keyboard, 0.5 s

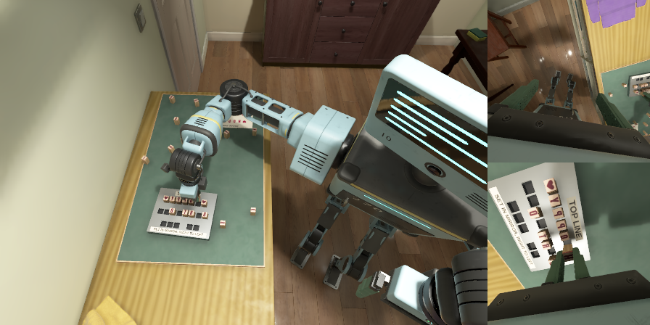R -165 855 414, 0 100 -1, 14 1 99, 17. L 251 503 34, 0 100 0, -84 0 53, 110. Base. Camera 949, 0 84 54, 100 0 0

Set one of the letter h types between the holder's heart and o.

R> a2 f3 s3 q1 x17
